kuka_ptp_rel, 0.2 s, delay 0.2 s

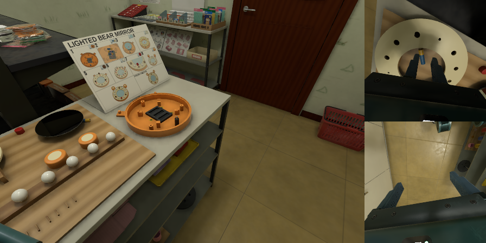R joints -9 116 23 121 -62 87 -143, 340 -338 209, 0 0 -100, 0 100 0, 110. L joints 95 102 -94 53 -92 90 -146, 188 777 72, 0 1 -100, 99 -13 0, 28. Torso joints 309. Base. Head 17 39. Camera 109 26 448, 74 23 -63, 30 -96 0

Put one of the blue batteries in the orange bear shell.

R: PTP_REL {A1 0.28, A2 0.01, A3 0.06, A4 0.29, A5 0.08, A6 0.10, A7 0.28}
L: PTP_REL {A1 0.04, A2 -0.03, A3 -0.19, A4 -0.41, A5 0.28, A6 -0.17, A7 -0.37}
SET_base({forward 41.6, left -17.1, turn_left 3.72})
